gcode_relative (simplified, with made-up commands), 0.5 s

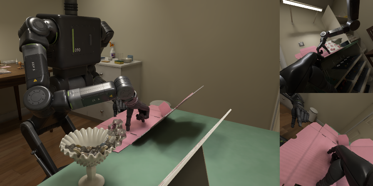R 422 -43 793, 1 1 -100, 9 100 1, 70, tips 14 -12 122, 15 103 124, 6 44 75, -10 40 66, -21 39 60. L 217 92 737, 43 -65 -63, -53 38 -76, 72, tips 15 12 123, 16 -106 124, 6 -43 75, -10 -40 66, -21 -39 60. Base. Camera 883 -808 1209, -48 83 -29, 86 51 3

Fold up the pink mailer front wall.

T1 G91 G1 X0.0 Y0.0 Z0.0 A0.0 B0.0 C0.0 S54.8
T1 M100 (thumb) 0.9 0.6 -0.2
T2 G91 G1 X34.9 Y-11.9 Z23.4 A1.1 B-3.8 C2.2 S71.8
